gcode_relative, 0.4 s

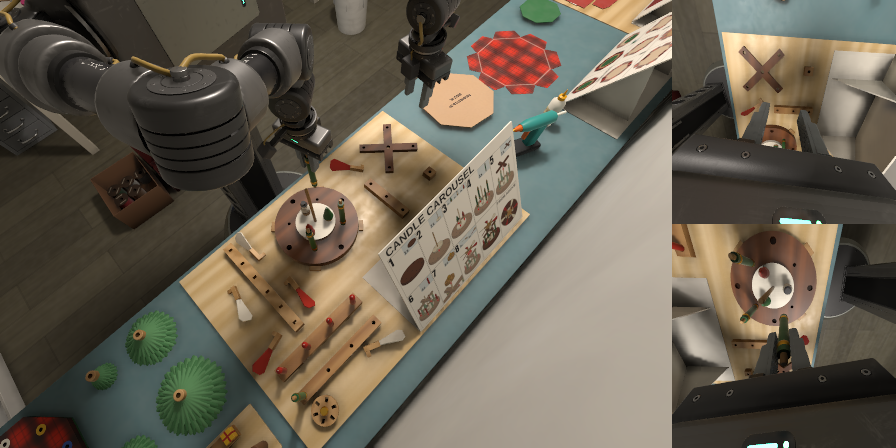R 352 -28 241, 1 0 -100, -99 -14 -1, 16. L 450 240 280, 0 0 -100, 96 -28 0, 40. Base. Camera 712 -303 877, -31 28 -91, 77 63 -7

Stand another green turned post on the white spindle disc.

T1 G91 G1 X-14.6 Y7.7 Z-66.6 A0.1 B-0.1 C0.0 S0.3
